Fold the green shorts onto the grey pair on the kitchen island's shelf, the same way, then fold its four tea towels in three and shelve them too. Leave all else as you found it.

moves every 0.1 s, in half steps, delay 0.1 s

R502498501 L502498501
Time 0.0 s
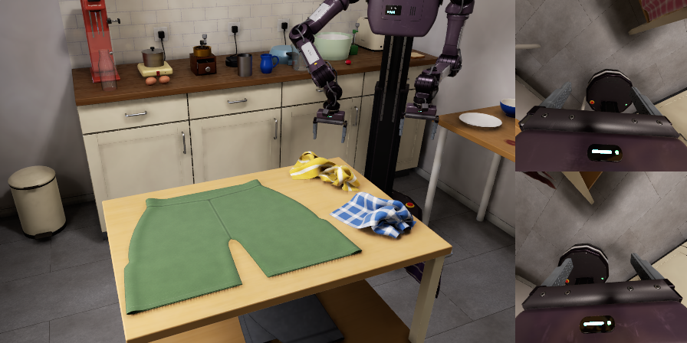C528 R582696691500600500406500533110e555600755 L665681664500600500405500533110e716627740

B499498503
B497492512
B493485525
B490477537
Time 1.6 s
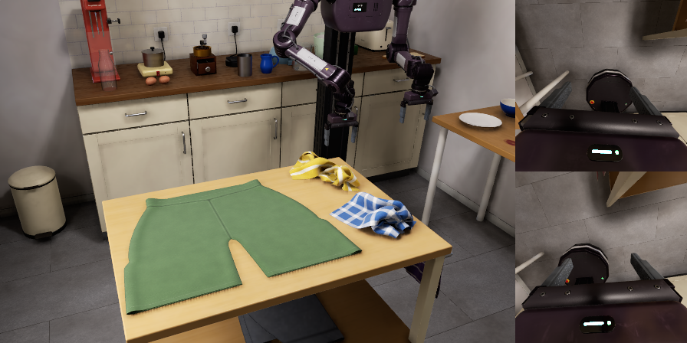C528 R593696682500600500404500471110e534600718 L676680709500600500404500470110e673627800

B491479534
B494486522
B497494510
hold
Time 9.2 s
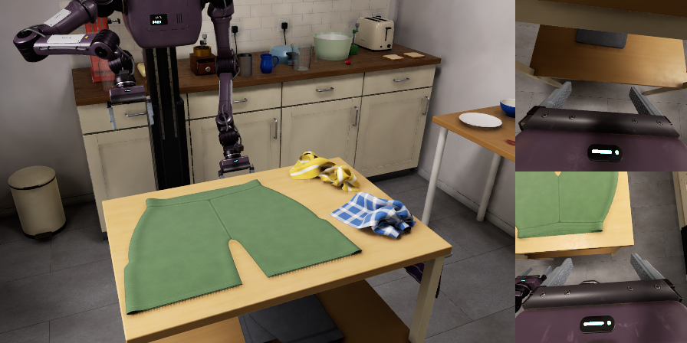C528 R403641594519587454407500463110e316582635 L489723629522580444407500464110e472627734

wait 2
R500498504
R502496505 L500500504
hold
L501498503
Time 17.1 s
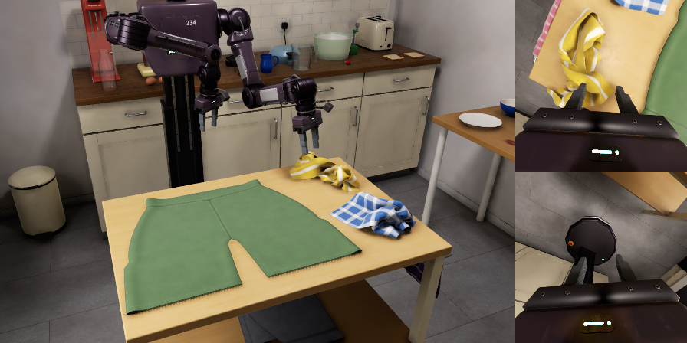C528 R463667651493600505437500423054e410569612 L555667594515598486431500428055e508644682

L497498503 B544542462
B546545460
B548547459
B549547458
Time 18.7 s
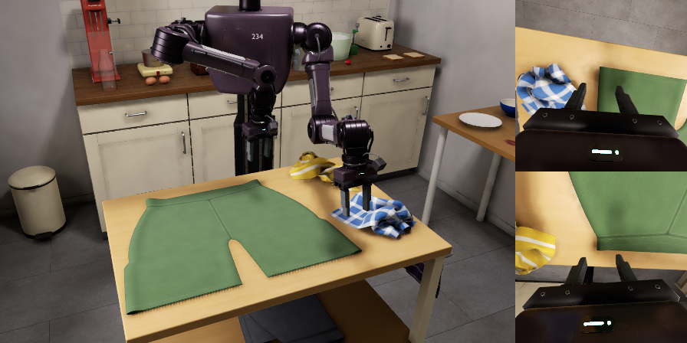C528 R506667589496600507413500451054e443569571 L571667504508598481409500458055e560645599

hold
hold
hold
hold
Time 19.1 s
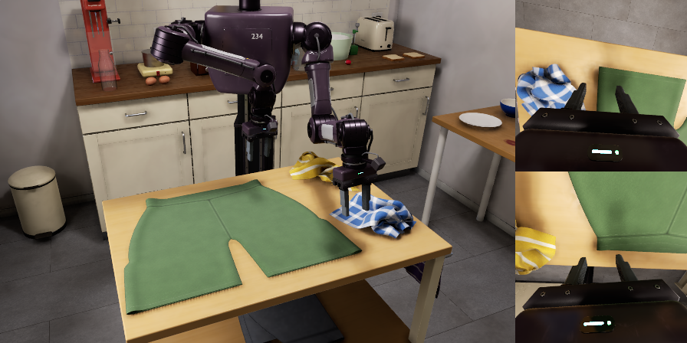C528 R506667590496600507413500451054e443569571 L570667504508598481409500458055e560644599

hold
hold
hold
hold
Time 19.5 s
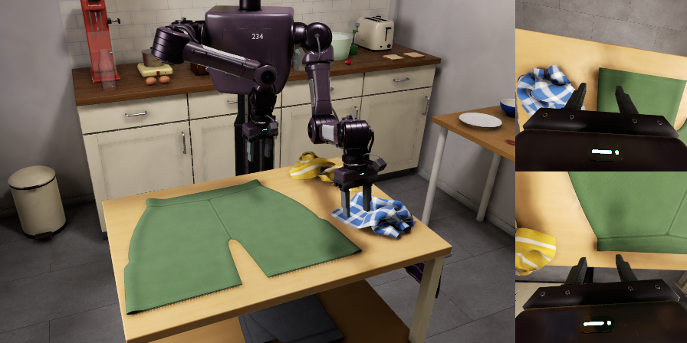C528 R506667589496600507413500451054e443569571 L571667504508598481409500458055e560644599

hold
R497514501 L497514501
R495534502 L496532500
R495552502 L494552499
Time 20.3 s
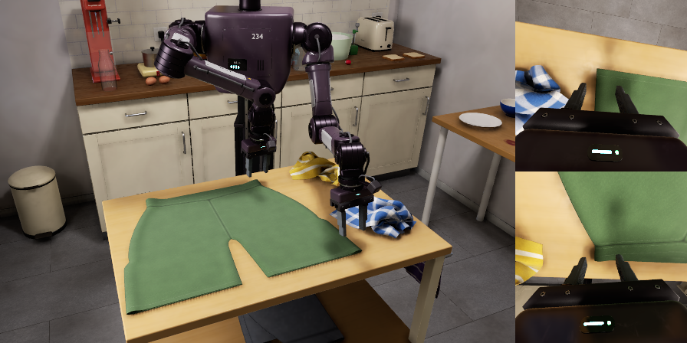C528 R504688589495600507413500451054e445581571 L569687503508598482409500458055e561646603

R495538502e492544503 L494538499
R497518503 L497518501
hold
hold
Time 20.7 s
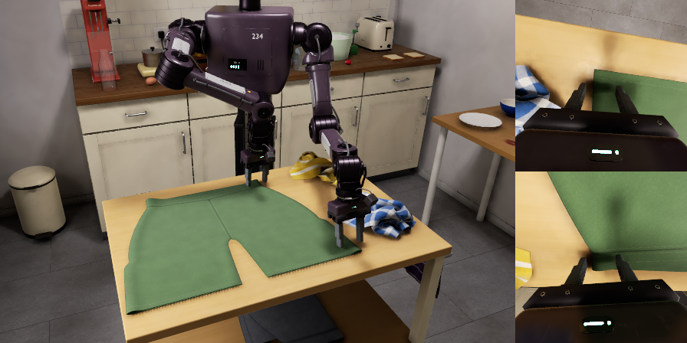C528 R504691589496600507413500451054e444586571 L569691503508598481409500458055e561646604

hold
R499500502
L497500501
R497502501 L497502501
R498502504
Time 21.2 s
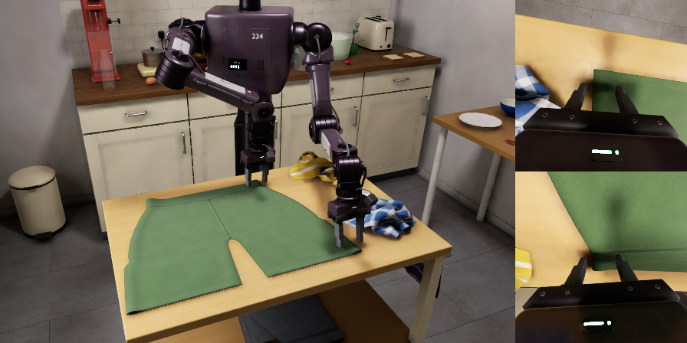C528 R504692589496600507413500451054e444587571 L568692503508598481409500458055e561646604

R498504504 L498500504
R499504502 L498502504
R499504502500500500495 L499502502498500499494
R499504502
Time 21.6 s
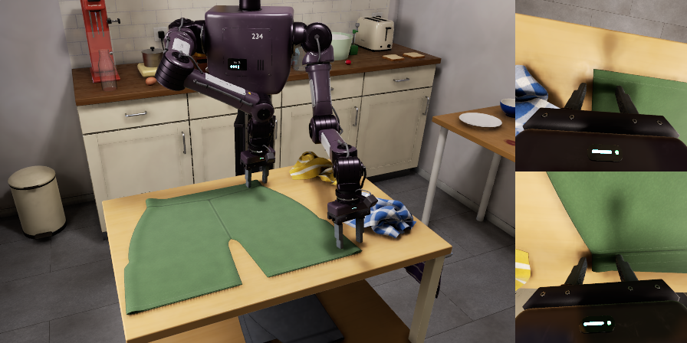C528 R504693589496600507413500451054e444587571 L569693503508598481409500458055e561646604

R497504501
R497504501
R499504502501500498494 L498498504501500498494
hold
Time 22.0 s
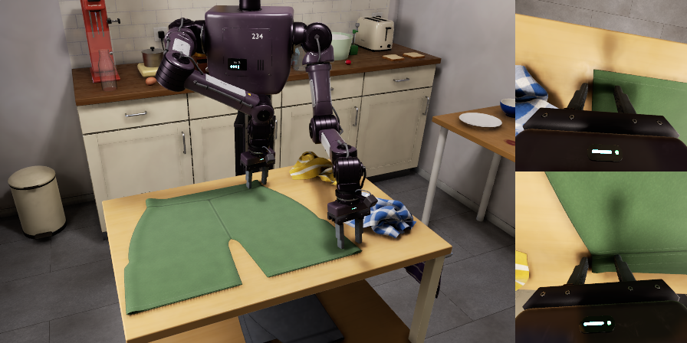C528 R504693589496600507413500451043e444588572 L568693503509598481409500458043e562646604

R498504504500500500494 L499500502500500500494
hold
R500502504501500498494 L499500502500500500494
hold
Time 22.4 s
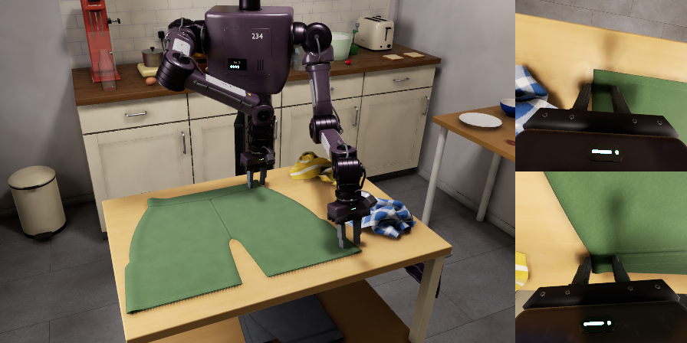C528 R504693589496600507413500451032e444588572 L569693503509598481409500458031e561646604

R500504504501500498497 L497500501
L499502502
R500502504503500499496 L499502502500500500494
hold
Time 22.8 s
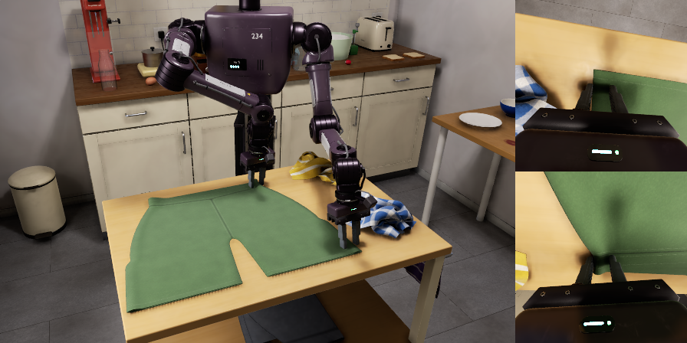C528 R504693589496600507413500451026e444588572 L569693503509598481409500458025e561646604

R498504504500500500497 L498504504
hold
R500504504501500498496 L498504504500500500494
R500504504503500499500
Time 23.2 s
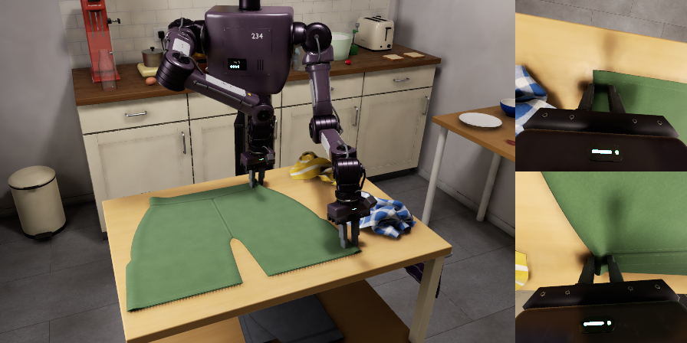C528 R504693589496600507413499451019e445588572 L568693503509598481409500458019e561646604

R498504504503500499494 L499506502500500500494
hold
R498504504500500500494 L501504503500500500495
hold
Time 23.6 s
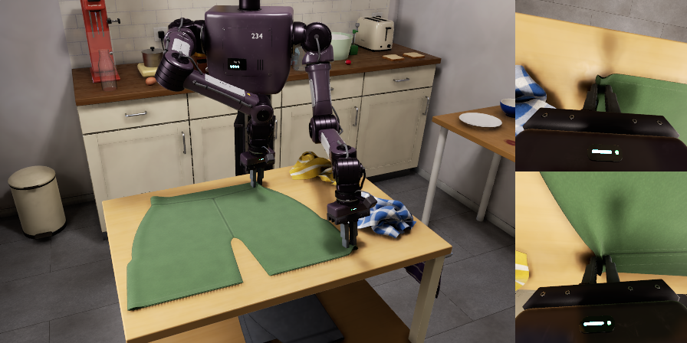C528 R504693589496600507413500451009e444588572 L568693503508598481409499458008e561646604

R498508504502500501495 L501504503501500498495
R498506506503500499495
R498506506
R498504506
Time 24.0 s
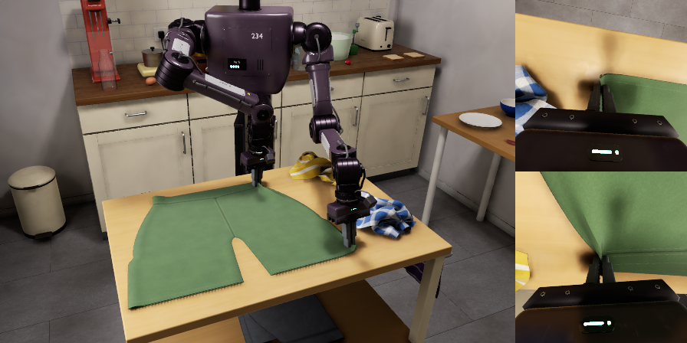C528 R504693589496600507413500451005e444588572 L568693503509598481409500458004e562646604

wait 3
L498504504
hold
hold
R498500506 L497492503
R496494505 L493480501
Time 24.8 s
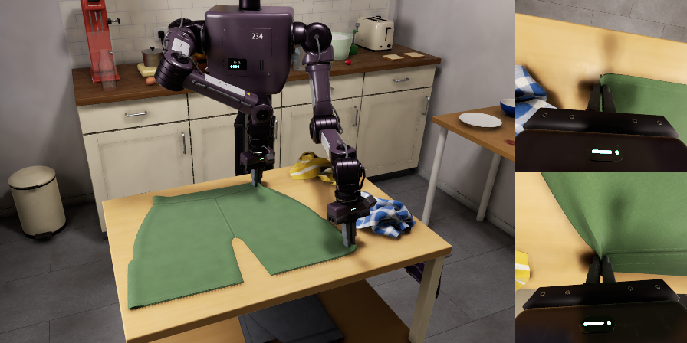C528 R504693589496600507413500451005e444588571 L568692503509598481409500458004e562646604

R494488504 L487464499
R494480504 L484450497
R493478506499500502500 L482446496
R492478503501502503500 L482446496498502499500
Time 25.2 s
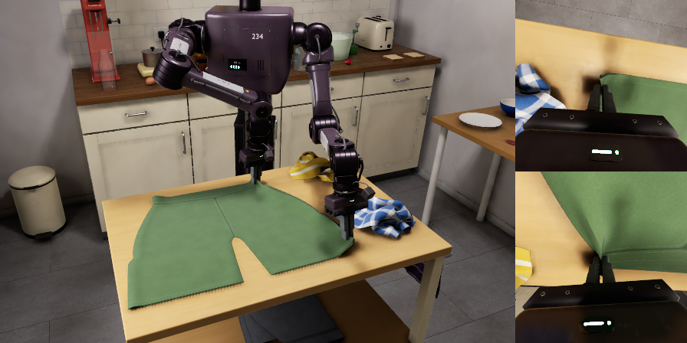C528 R503689589496600507413500451005e442586571 L565682502509598481409500458004e561646602

R492478503 L480448496
R490478502 L478450495
R489480504501502498500 L476452496
R491482505502502496500 L473452497499498497500
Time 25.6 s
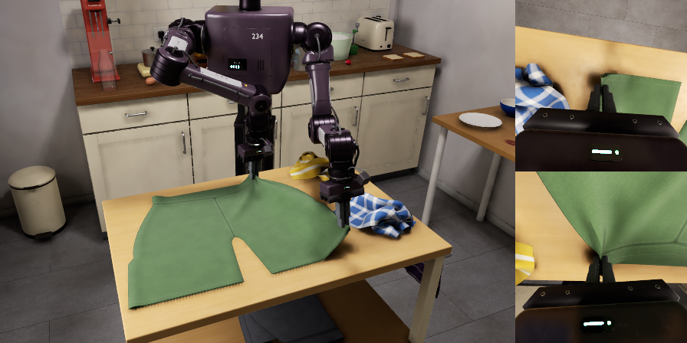C528 R501685589496600508412500452005e440583571 L561673500509598480409500459004e559644599

R490482502502502494500 L471452496498498495500
R490482502503504493500 L471454496498498495500
R489482504503504493500 L469456495500498496500
R489482504502502494500 L467458495500498496500
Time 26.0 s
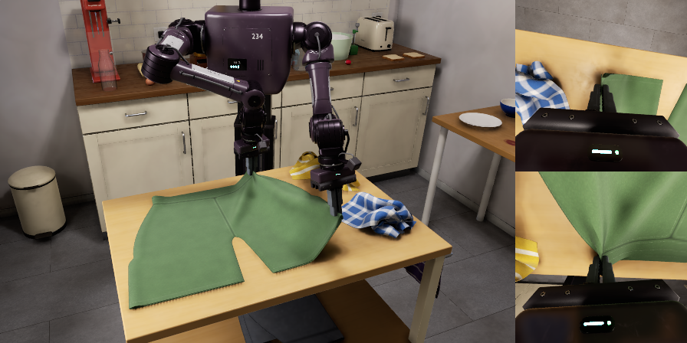C528 R499681590501599510411505455005e433582571 L554663499513597480410504457004e559642595

R488482503504502495500 L466458494500498496500
R488482503505504493500 L467458495500498496500
R488482503503504493500 L467458495500498496500
R489482504502504494500 L467458496498498495500
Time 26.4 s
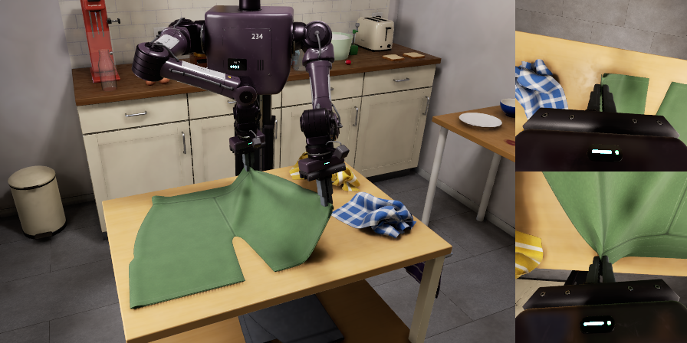C528 R497677590506599513410511457005e426580573 L546653497518596480411507456004e558638589

R492486503502502496500e481486505 L473466497
R492490503502502496500 L481476498499500497500
L491486500
hold
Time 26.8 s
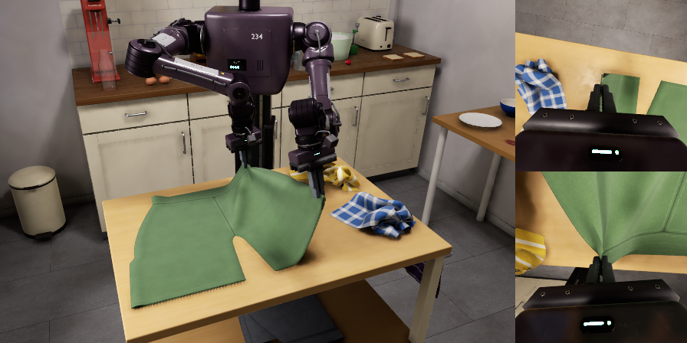C528 R495675590508599514410513458005e422578573 L543649496520596479411509455004e557636586

L499498502
hold
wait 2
B501498499
B508492494
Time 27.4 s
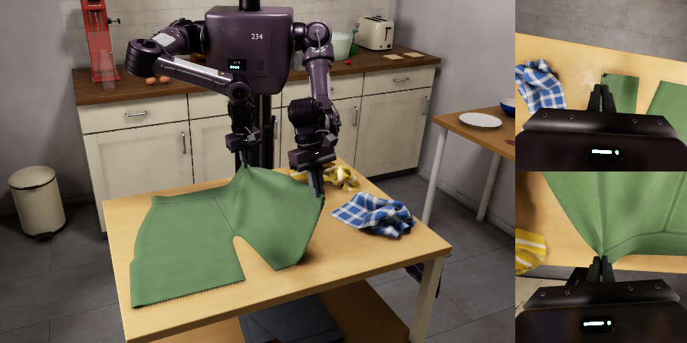C528 R495675590508599514410513458005e422578573 L543649496519596479411508456004e557636585

B517483486
B526473477
B533465471
B539459467
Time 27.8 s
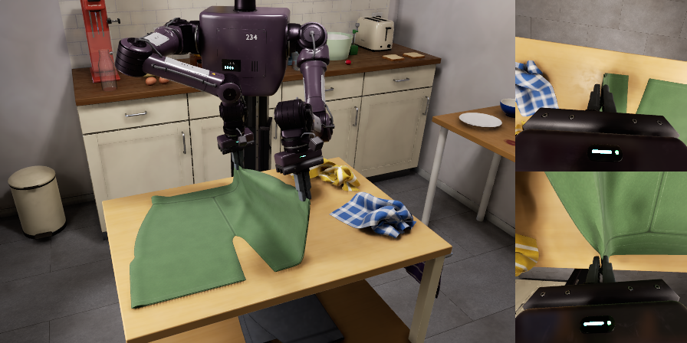C528 R483675583509599513408513463005e404578570 L526649487518596478409508460004e540635572

B541456465
B540457465
B536461468
B531466472
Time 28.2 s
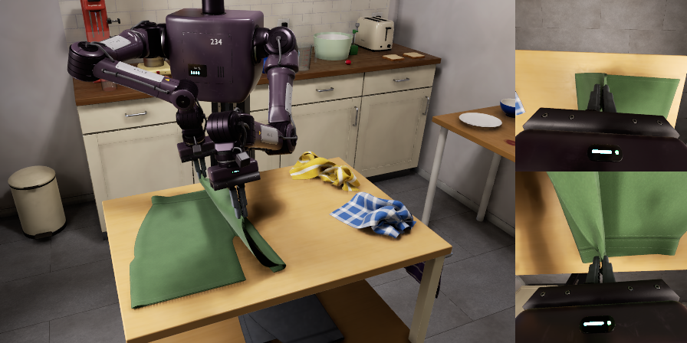C528 R449675568511599512404514474005e375578565 L480649468516596477405509471004e510636554

B524474479
B516484486
B507493494
hold
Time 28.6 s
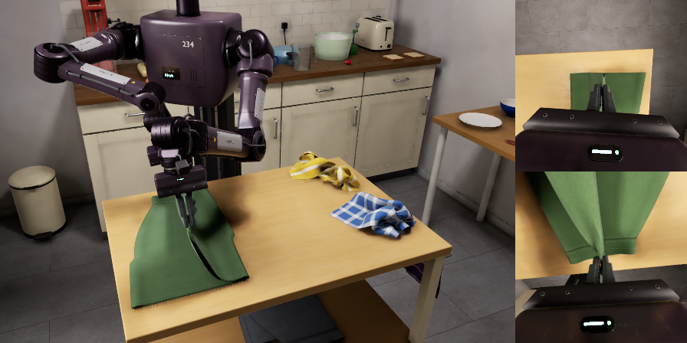C528 R436675564512599512403514479005e362578564 L462649463515596476403509476004e497636547

hold
hold
L494500499500500500500
hold
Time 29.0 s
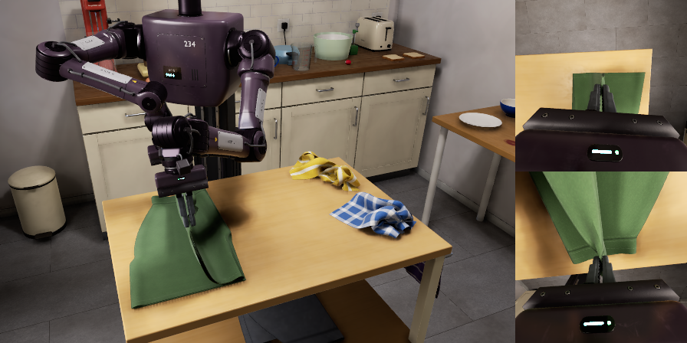C528 R438675565511599512403513478005e363578564 L465648463514596476403508475004e497636547

hold
hold
hold
hold
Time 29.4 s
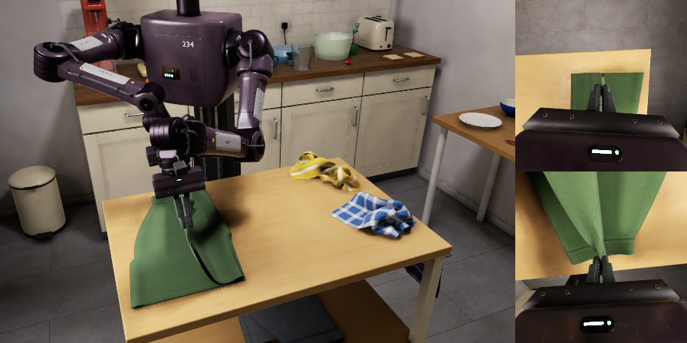C528 R437675564511599512403514478005e362578564 L464649463515596476403508475004e497636547

hold
hold
hold
hold
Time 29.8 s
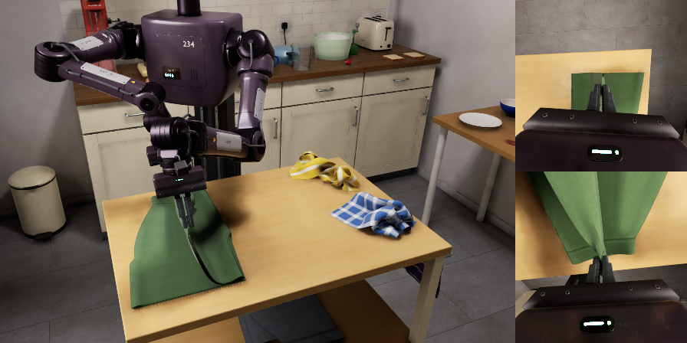C528 R437675564511599512403513478005e362578564 L464649463515596476403508475004e497636547

hold
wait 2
R497502501501500498500 L491506500498500499500
R496504500500502496500 L484514497497498497500
R493508501500502491500 L475524493496498494500
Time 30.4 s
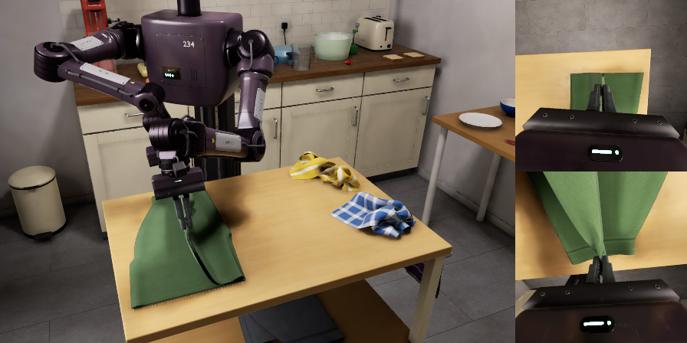C528 R437676564514598512404516479005e361579565 L461651462517595475404510474004e497635547

R491510500500502489500 L466530492496498494500
R489510500500502489500 L462534492496498494500
R491510500500502489500 L463532490494496493500
R491510500501500487500 L465532491494496493500
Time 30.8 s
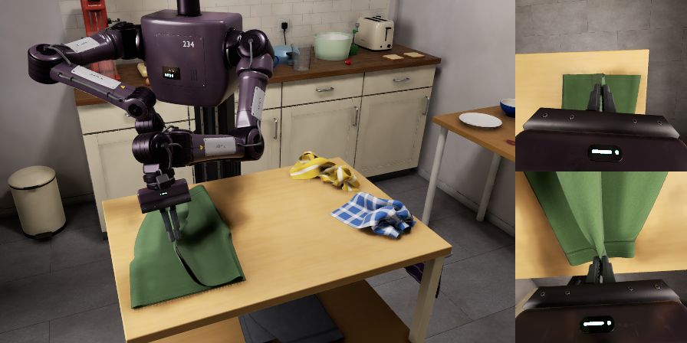C528 R435678564521597512405523480005e354581569 L454658460522594473405514472004e495633544

R491510500501500487500 L464532493496498494500
R491512500500502489500 L464534493496498494500
R491512500500502489500 L466536492494498493500
R491512500500502489500 L470538494494498493500
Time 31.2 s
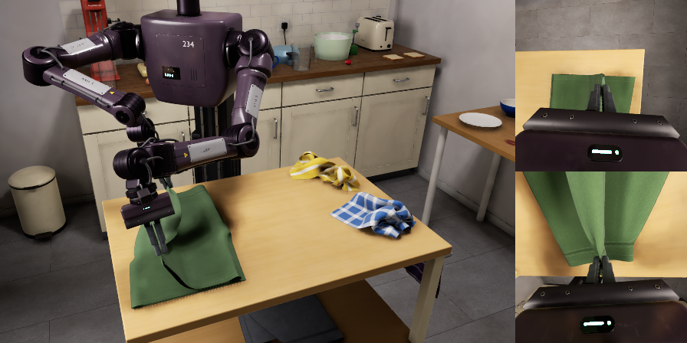C528 R433681563529595512407531481005e348584574 L446666458528592471407518469004e491629542

R493512501501502487500 L472540494496498494500
R493514501501500487500 L474540495498498495500
R491516500502500490500 L474542495498498495500
R491516500502502490500 L476542496498498495500
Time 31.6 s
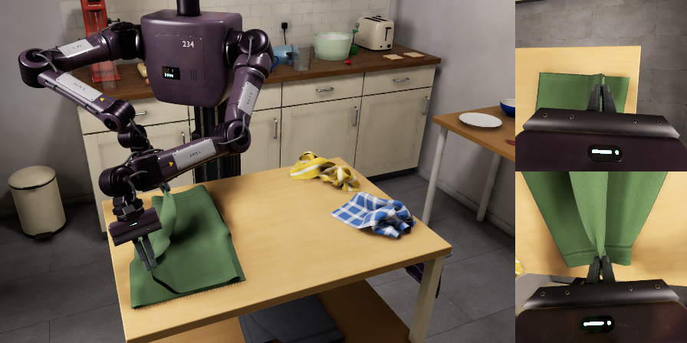C528 R431684563537592513410539482005e343587579 L440676456533590470408522467004e484625540

R494516499503502488500 L477544497500498496500
R493516501503500488500 L478544499500498496500
R493516501503500488500 L479540498497500497500
R494512499501500492500 L486530498497500497500
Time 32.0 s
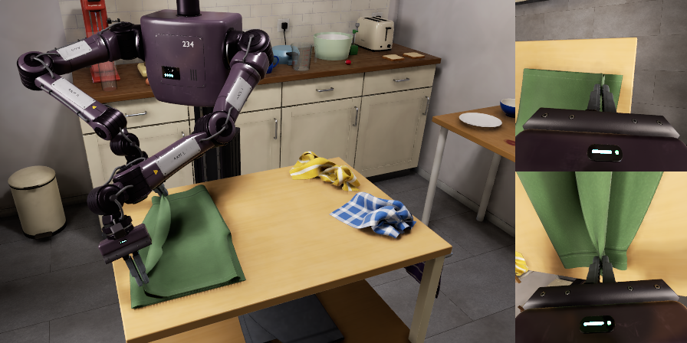C528 R429688562546587515414548484004e340590583 L434687454537588470410526465004e472617539

R497508501501500494500 L494518504
R499504502
Le482474496
hold
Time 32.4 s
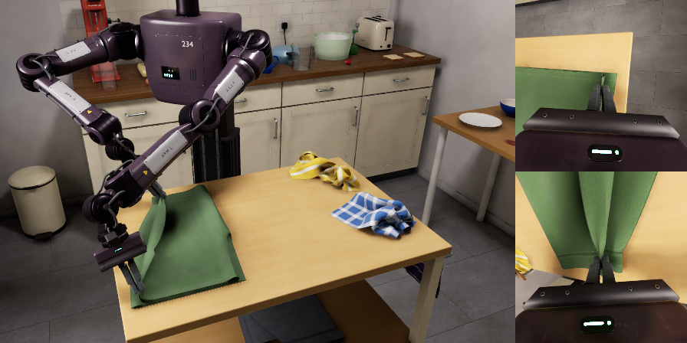C528 R428689562548587515415550484004e339591585 L433689454538587470410526465004e464609539

L506496507500500500500
Le499500497
hold
hold
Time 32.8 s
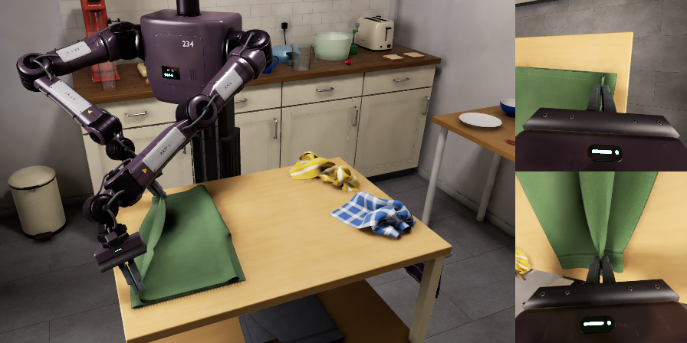C528 R428689562548587515415550484004e339591585 L433689454538587470410527465004e463608539

L506494507
hold
R504500502
hold
R506498502
